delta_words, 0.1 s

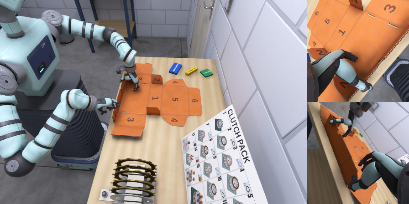R -215 668 500, 13 99 6, 90 -14 41, 21, tips 14 16 91, 14 63 91, 5 36 62. L -157 702 707, -57 81 13, -79 -59 17, 81, tips 13 6 103, 17 -89 104, 4 -88 105. Base. Camera 745, -1 77 64, 100 1 0

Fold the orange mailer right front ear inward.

R right 1 open 1t500500500i500500500m500500500 L left 2 down 6 away 1 tipleft 1 close 1t500499500i500500500m500489499 B500500500
